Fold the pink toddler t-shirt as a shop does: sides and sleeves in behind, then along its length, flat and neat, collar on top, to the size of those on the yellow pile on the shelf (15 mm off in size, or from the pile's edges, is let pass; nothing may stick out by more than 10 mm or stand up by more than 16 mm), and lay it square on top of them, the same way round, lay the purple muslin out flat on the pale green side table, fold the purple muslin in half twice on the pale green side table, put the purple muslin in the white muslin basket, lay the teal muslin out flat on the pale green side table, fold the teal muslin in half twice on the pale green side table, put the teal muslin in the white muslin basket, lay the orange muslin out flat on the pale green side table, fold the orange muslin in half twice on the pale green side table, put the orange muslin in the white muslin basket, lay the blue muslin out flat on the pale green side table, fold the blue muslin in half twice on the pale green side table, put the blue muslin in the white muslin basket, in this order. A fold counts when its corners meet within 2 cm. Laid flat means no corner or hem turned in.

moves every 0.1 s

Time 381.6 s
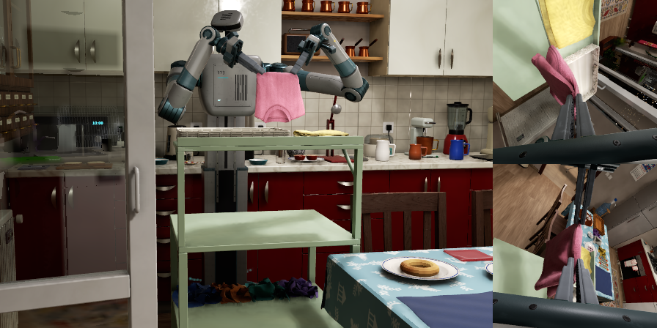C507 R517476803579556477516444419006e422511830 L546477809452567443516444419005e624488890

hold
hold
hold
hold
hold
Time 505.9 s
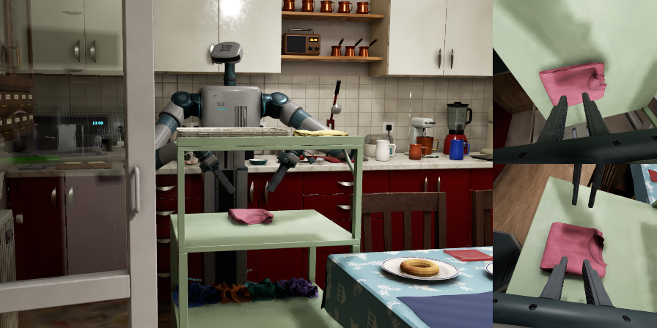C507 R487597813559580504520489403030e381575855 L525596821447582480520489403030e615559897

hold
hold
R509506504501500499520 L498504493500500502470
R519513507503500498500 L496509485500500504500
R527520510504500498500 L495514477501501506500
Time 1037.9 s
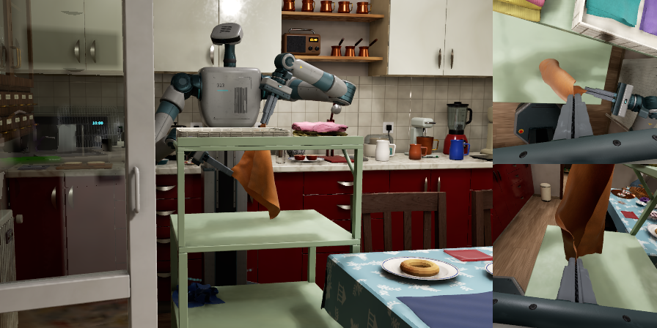C507 R485578816583555509511500401002e382569874 L518526817468593484420464451002e607494871

R480487495498499512500 L503503502500480505500
R480486495498500513500 L503503502500480506500
R482484495496500512500 L503504502501482507500
R483482495493501512500e494483483 L503506502501483509500
R485481495491501511500 L504507502502485510500
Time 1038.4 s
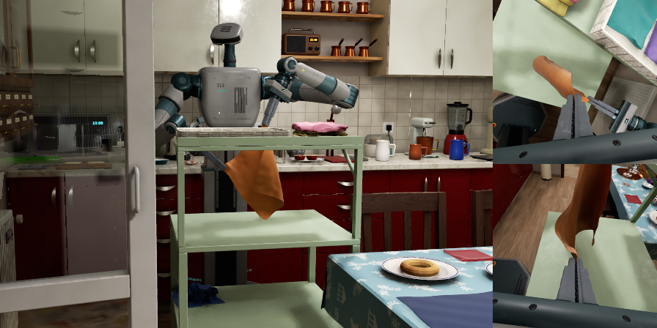C507 R478572813572569507511498401002e377561866 L520528817465591476439459432002e611497875

R485480495489501511500 L503508502502485510500
R485479495489501511500 L504507502502485510500
R485479495489500511500 L503508502502485510500
R484479495490501511500 L503508501502485511500
R485479495490501511500 L503508502502486511500
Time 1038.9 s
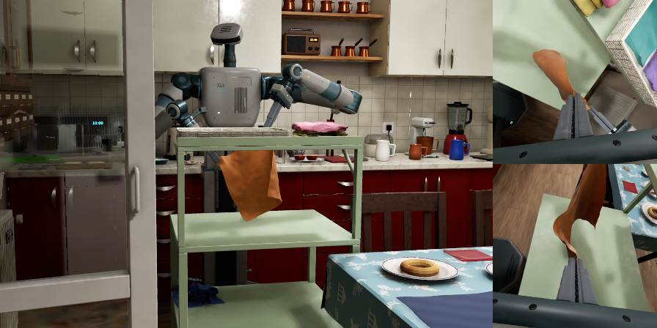C507 R471564811561579495511485402002e374554861 L521532818458586471461454420002e616504881

R485479495490501511500 L503508501502486511500
R485479495489501511500 L503508501502485511500
R486479493489501511500 L503513500502485511500
R487478491488501512500 L504518499503484512500
R488478490488501512500e500474481 L504523499503484513500e510523522
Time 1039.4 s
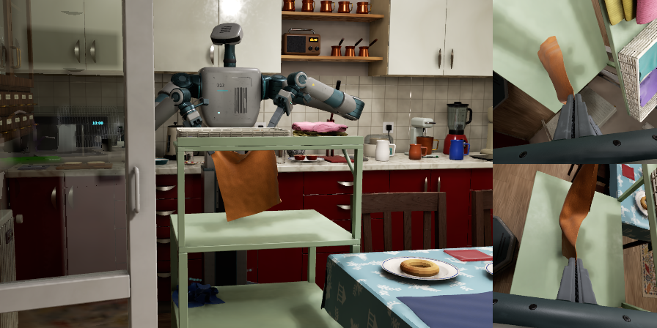C507 R466556808548586481513472405002e373546855 L522537817452580464486452413002e620511888

R488478490488501512500e496468480 L505524498503484514500
R488478490489501512500e496467481 L505525498503484514500
R488480490489501512500e496468482 L504523498503485513500
R492485493e498477487 L503517499502489509500
R495491497495500505500
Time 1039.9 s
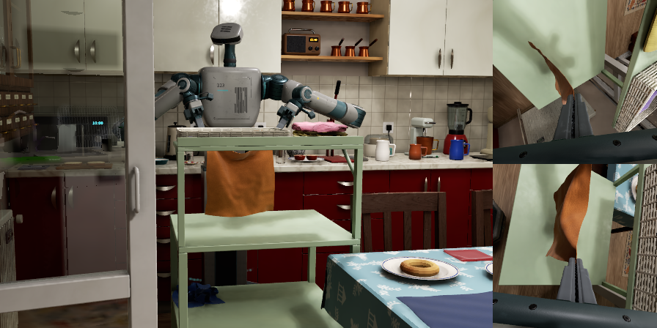C507 R461548803533588467518460410002e371534848 L524546816447573457513456411002e623521897

hold
hold
hold
R500499501
hold
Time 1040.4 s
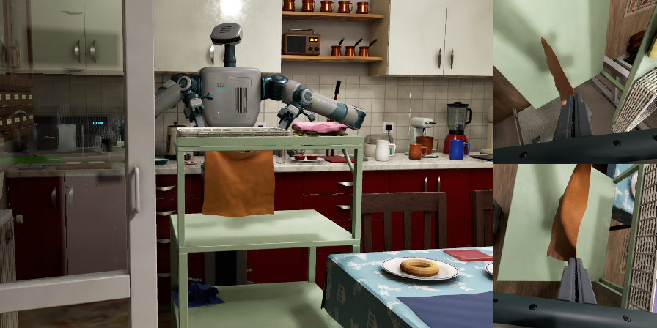C507 R461547803532588466518459411002e371533847 L524547816447572456515457411002e624522898

hold
hold
hold
hold
hold
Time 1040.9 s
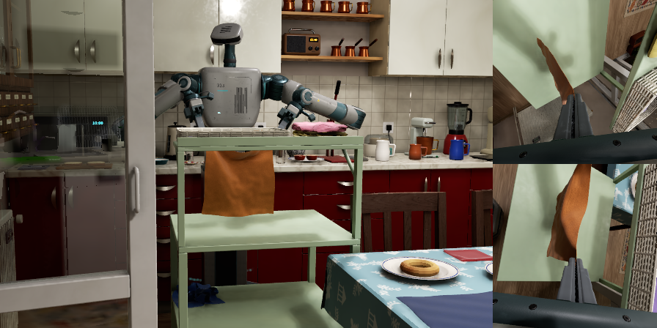C507 R461547803532588466518459411002e371533847 L524547816447572456515457411002e624522898

hold
hold
hold
hold
hold
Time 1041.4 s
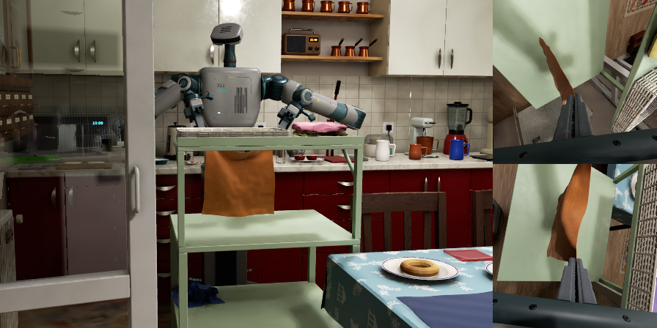C507 R461547803532588466518459411002e371533847 L524547816447572456515457411002e624522898

hold
hold
hold
hold
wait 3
R498501491495500499500 L499500491496499499500
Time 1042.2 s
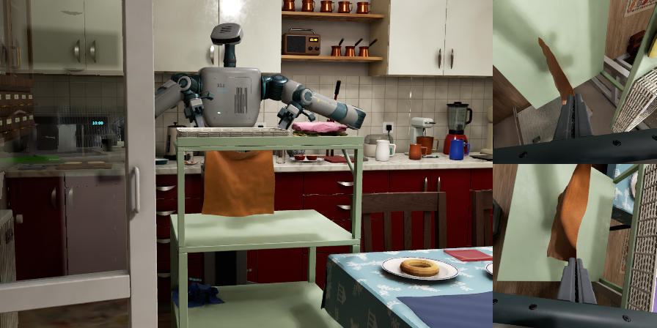C507 R461547803532588466518459411002e371533847 L524547816447572456515457411002e624522898

R497502480490500498500 L499501481491498498500
R495503472486500497500 L498503473487498497500
R494503469484500496500 L498503470485498497500
R494502468484500496500 L499503470485498497500
R494503468484500496500 L499502470485498497500
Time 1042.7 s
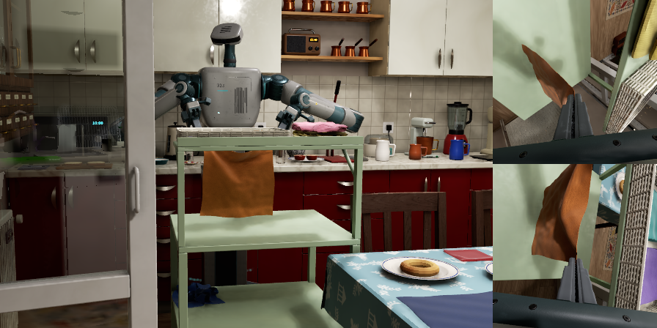C507 R459549793535581452517444419002e366535851 L524549806450566444515443419002e621526896

R495502468483500497500 L499502469485498497500
R495503469483500497500 L499502469485498496500
R495503470485500497500 L499503471486498496500e488514495
R496503472486500496500 L499504473487498497500e488514496
R497504474488500497500 L498504475488498497500e488514496
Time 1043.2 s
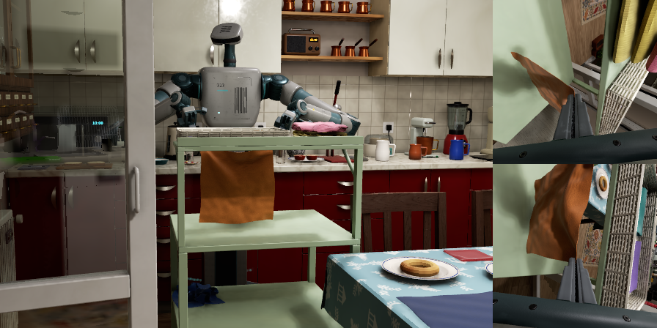C507 R457550780538567436514428432002e362540857 L523550793454556431514428432002e616531894

R497504475488499497500 L499505475488498497500e487516496
R497504475488499497500 L498504475488498497500e486516495
R497504474488499497500 L499505475488498497500
R497504474488500497500 L498505475488498497500
R497504476489500497500 L499504476489499497500
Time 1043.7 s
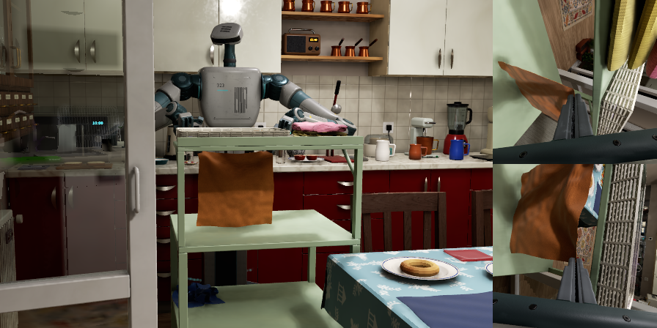C507 R456553769541554427512417445002e361544862 L523552783458546422512418445002e611538893

R498503484492500498500 L499503483492499497500
R499501492
hold
hold
hold
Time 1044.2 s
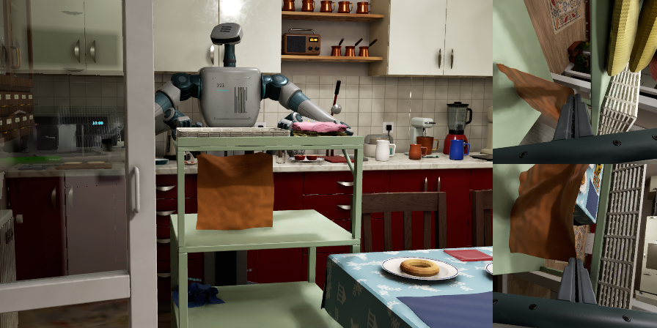C507 R455554764542549423510414451002e361546864 L522553778460542419510414450002e608541892

hold
hold
hold
hold
hold
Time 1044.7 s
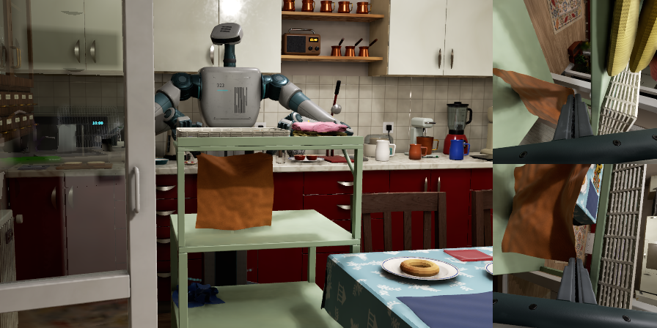C507 R455554764542549424510414451002e361546864 L522554778460542419510414450002e608541892

hold
hold
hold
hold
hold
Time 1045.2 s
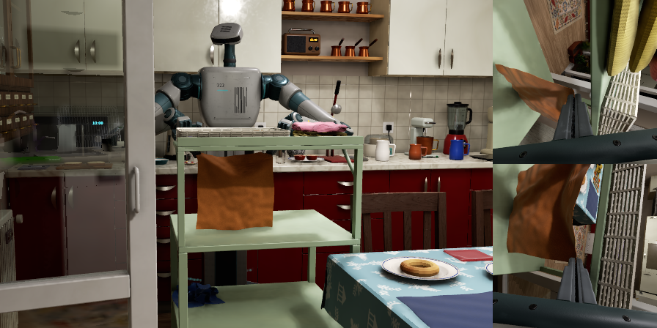C507 R455554764542549424510414451002e361546864 L522554778460542419510414450002e608541892

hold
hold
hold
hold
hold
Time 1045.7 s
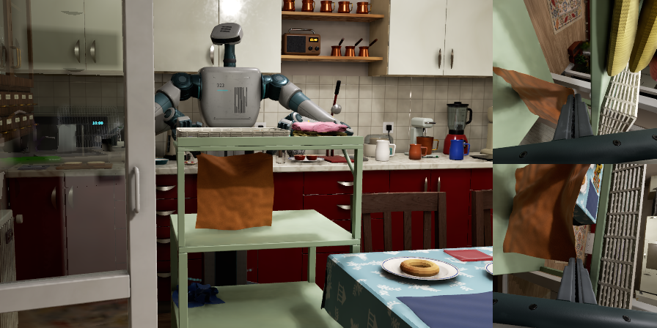C507 R455554764542549424510414451002e361546864 L522554778460542419510414450002e608541892

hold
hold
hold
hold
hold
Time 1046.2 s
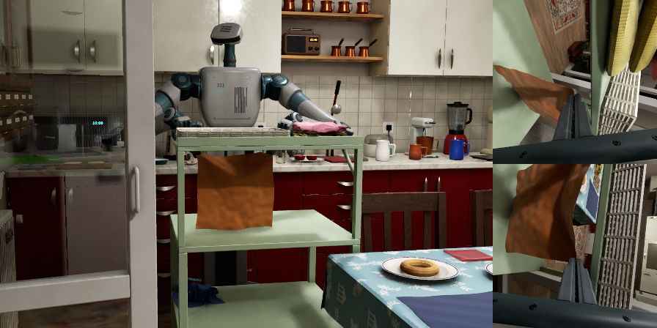C507 R455554764542549424510414451002e361546864 L522554778460542419510414450002e608541892

R499505506 L500505506
R498511511 L499511512
R497516516 L499516516
R496518518501500500500 L498518518500500501500
R496519520 L497519520501500501500e502510513
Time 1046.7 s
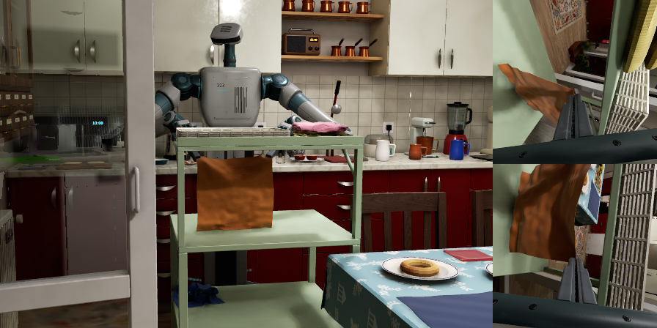C507 R455558768542549424510414450002e359548867 L522558782460542419510414450002e609544896

R496521521502500500500 L496521522502500501500e502510513
R496522522502499500500 L496522523
R495522523502499500500 L495522523502501500500
R496522524503499500500 L496522523502500500500
R496522524 L495522523503500501500
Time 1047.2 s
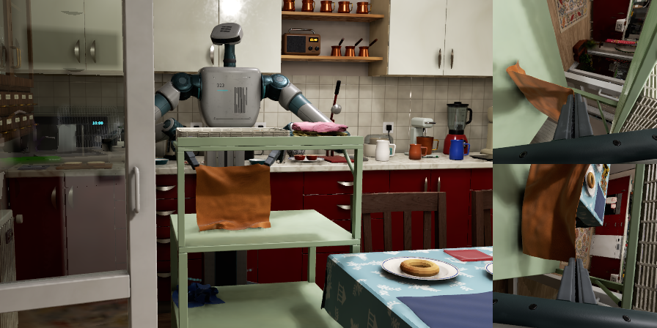C507 R453567777543551426510415448002e356551874 L520567790459544420511415448002e609549902

R496521523503499500500 L495522524
R495522523 L496522523502500501500
R495522524502499500500 L495523524502500500500
R495524525 L495524525
R495525526501499500500 L495525526e499513519
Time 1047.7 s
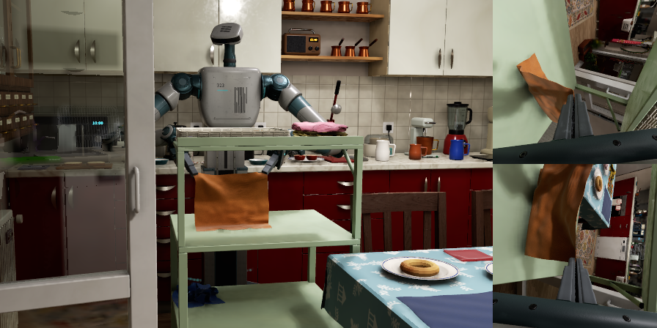C507 R451576786544553428511417446002e352553882 L518576800459546421512417445002e608555909

R495525526501499500500 L495525526501500500500
R495525526 L495525527
R495525526501499500500 L494525527
R495525526e498514528 L495525526501500501500
R495525526502499500500e503520534 L495525526
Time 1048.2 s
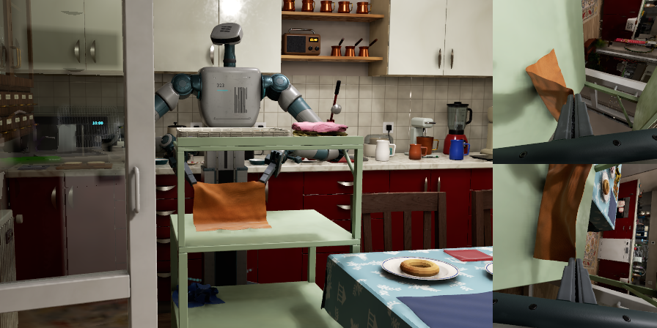C507 R449587796545554429512418445002e349556892 L516587810459547422512418444002e608561919

R495525527e507524539 L495525526501500500500
R495525527e508524540 L495525526501500500500
R495525527501500499500e508522541 L495525526501500500500
R495524525e508519538 L495524525e493514524
R497517518e506513527 L496517518501500500500e493511519
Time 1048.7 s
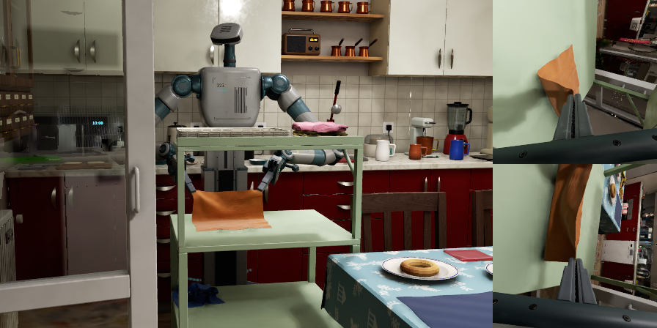C507 R447597806546555431511419443002e351565908 L514597820459548423512419443002e606567928

R498509510500500500500e504507515
hold
L500500501
hold
hold
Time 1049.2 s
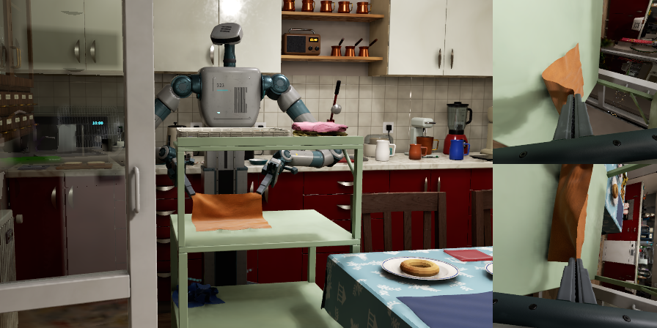C507 R446600808546556431512419443002e352567912 L513600822459549423512419443002e604569931

hold
hold
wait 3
R499505507e502504509 L499505508
R498510514500499500500e504507519 L498511514
R496516520e505509527 L497516520
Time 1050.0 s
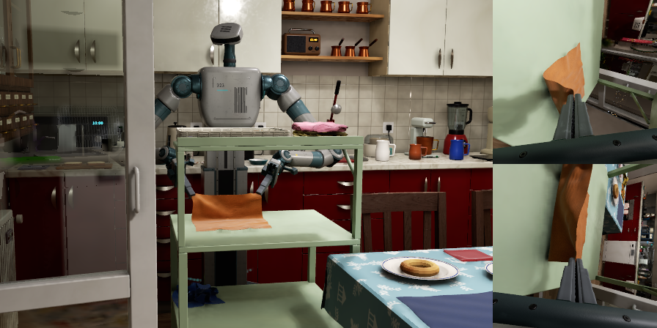C507 R446601810546556431512419443002e352567914 L513601824459549423512419442002e604569933

R496517522e505509530 L497517522
R495518521e505508529 L497518522
R496518521e505507529 L497518521
R496518520500500500500e505505528 L496519521
R495518521e505504528 L496519522e490510527
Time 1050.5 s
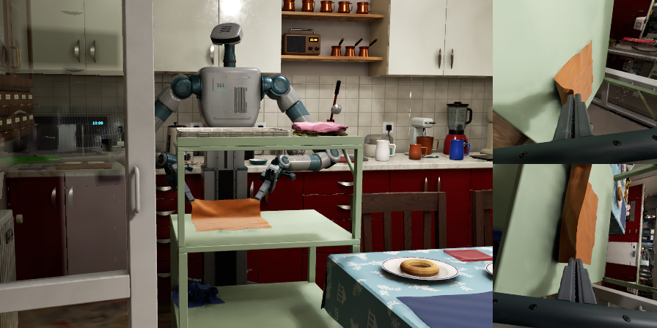C507 R444609818547556431512419443002e354570926 L512609832459549423512419443002e602573941

R495518522e506505531 L496518523499500500500e486513532
R495519523499500499500e508506534 L496518523e485513533
R495519523e510506535 L496518523
R495518523e510505535 L495518523498500500500
R496515521498500500500e512505533 L496516521
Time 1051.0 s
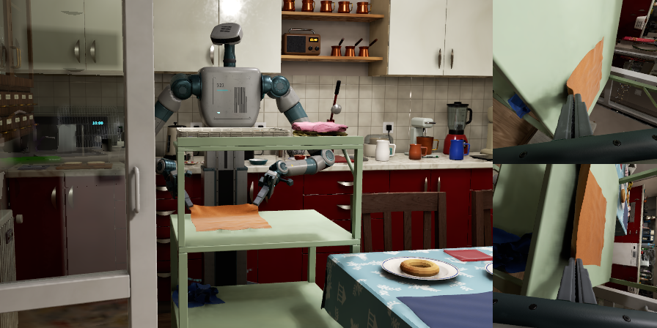C507 R442616827547555431511418443002e357572939 L510616841459548423512419443002e597577954

R496512520e513504532 L496512520498500500500
R497509518498500500500e512503529 L497509518498500499500
R497508517e510502526 L497508517
R498505512e506501518 L498505512
R499502507499500500500e503500510 L499502507
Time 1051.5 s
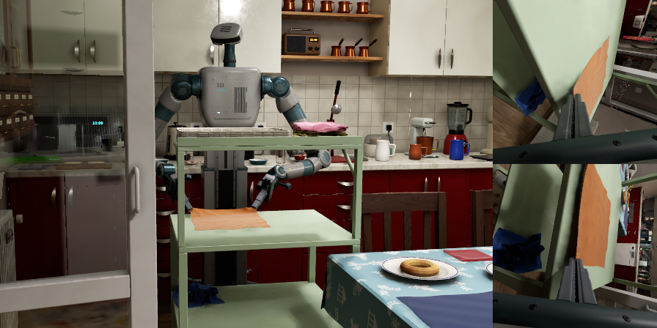C507 R441621834548553430512417445002e361573950 L509621848459547422511417445002e594578962

R499500503e501500504
Re500500501
hold
hold
R500497500500500500512e502501501 L500498500499500500512
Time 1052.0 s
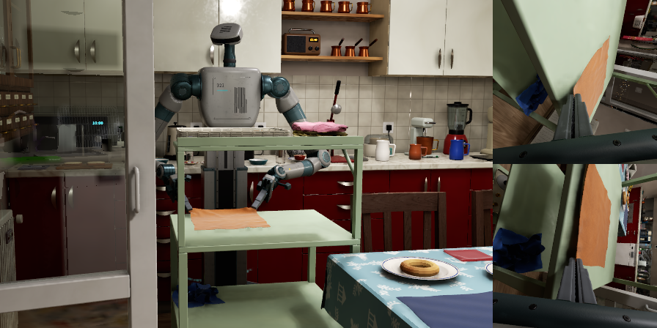C507 R441621834548553430512417445002e361573951 L509621848459547422511417445004e594578963

R501496499e504502501 L500497499
Re504502501
L500498499
R500499500
hold
hold
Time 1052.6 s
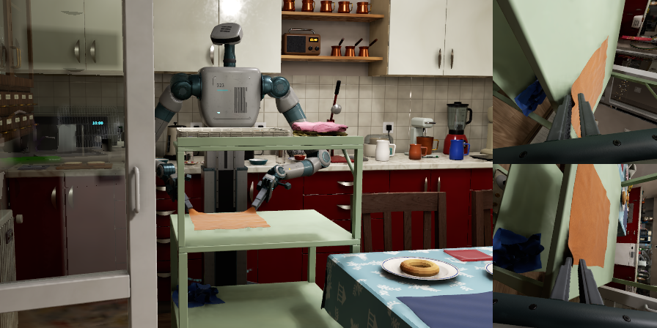C507 R441620834548553430512417445014e362574951 L509620848459546421511417446014e594578962

hold
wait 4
R497499507499499499500e500498509 L502499508
R493499513e500495517 L504498515
R490499519499499498500e499492524 L506497521499499500500
R489498520499499499500e498491525 L506496522
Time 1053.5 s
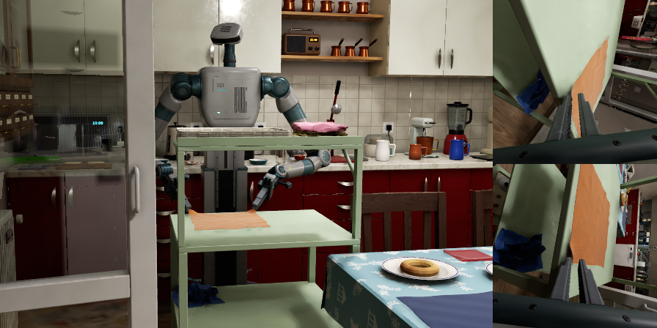C507 R439620837549552430511417446014e362572955 L510620852459546421511417446014e595578966

R491496519499499499500e498492522 L505495521500499500500
R493493516500499499500e498493518 L503493518501499499500
R495491515501499500500e499494516 L502490515
R496490513502499500500e499494514 L501490515502498499500
R496490514502499500500e500494513 L502489515
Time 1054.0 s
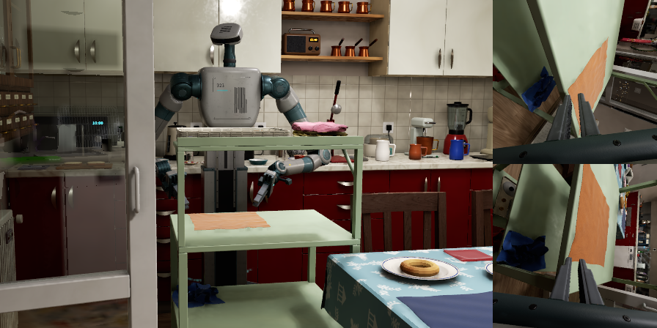C507 R436617844550552431511417445014e362570963 L511617859461547421511417445014e596576972

R497490513e500494512 L501489515502498500500
R498493510e500496509 L501493511
R499495506501500500500e500498505 L500495506501499500500
Re500499502
hold
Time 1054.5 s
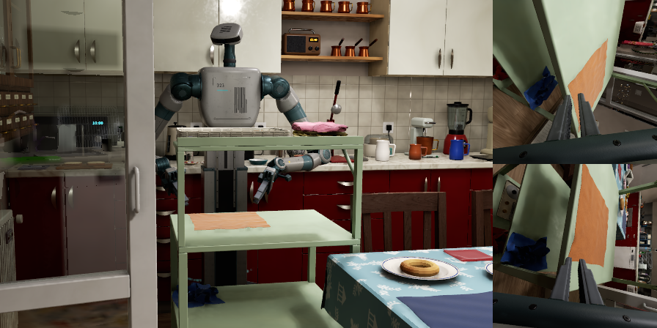C507 R435615847551553432512418444014e361568966 L511615862462549421512418444014e596575975

hold
L500500501
hold
hold
R500500500 L500500500
hold
hold
R499500500
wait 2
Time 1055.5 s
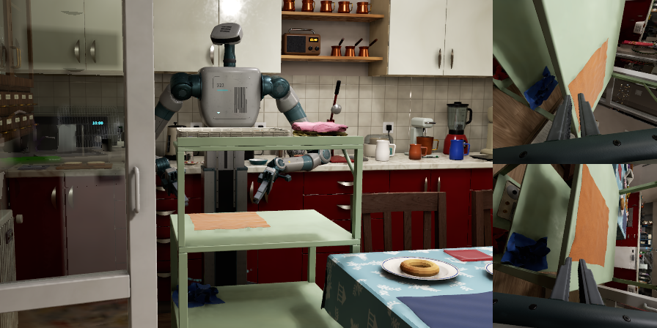C507 R435615846551553432511418444014e361568966 L511615862462549421512418444014e596575975

hold
hold
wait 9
R501500501499500500540 L499500501497503493540
R501501502498500499540 L499499501493506487540
R501502502498500499535e503500506 L499499502491509482540
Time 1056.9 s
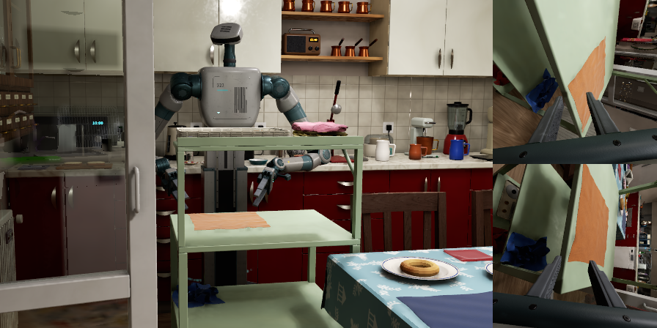C507 R435616847551553432511417445065e361568966 L511615862463548421503415447055e596575975

R500502502497500499500e506501507 L499499502490510480520
R500502502e508502508 L499499502490510480500
R500502502497500500500e508502508 L500499502489510480500
R500502502497500500500 L500499502489510480500
R500503502 L500498502489510480500
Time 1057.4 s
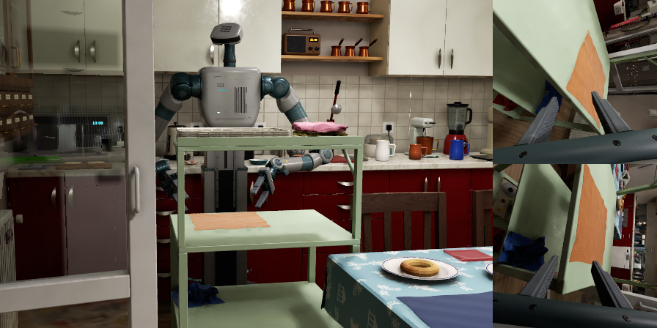C507 R435617847551550430511415448066e364568969 L511615863465547419472412461066e598574973

R501503502498500499500 L499498502490509479500
R501502502497500499500 L499498501490509479500
R501502502 L499499502490509479500e505499492
R500502502497500500500 L499499502489510480500
R500502502497500500500 L499500502490510480500
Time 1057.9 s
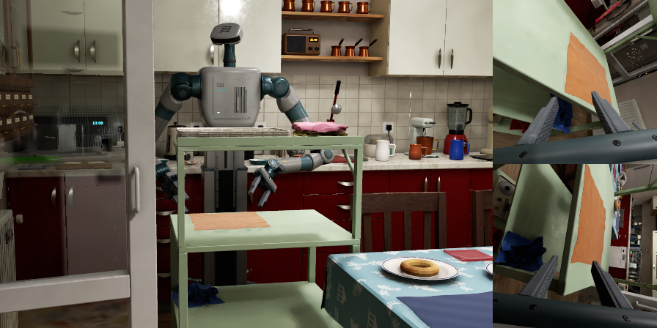C507 R435618848552547428510414451066e364568970 L510614863468544416444420480066e599574970

R500503502 L499500501490509479500
R500503502498500499500 L499500501490508479500
R500502501498500499500 L498501501490508479500
R500502501497500499500 L499501501490508479500e501500492
R501502501 L499501501491508478500
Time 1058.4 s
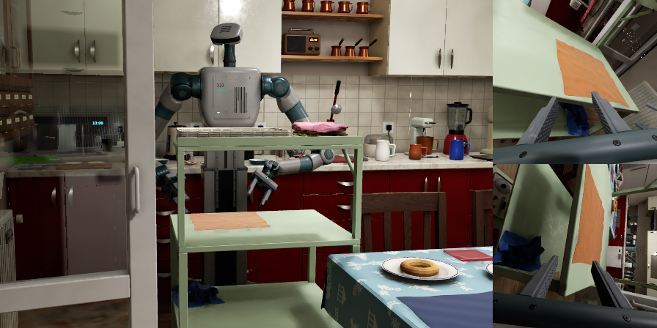C507 R435619848552544427509412454066e363567970 L510615864470542414421439498066e600574968

R501503502497501500500 L499501501491508478500
L498501502491508479500
R501502502497500500500 L499501502490508479500
R500502501497500499500 L499500502490508479500
R500503501497500499500 L499501501491508478500
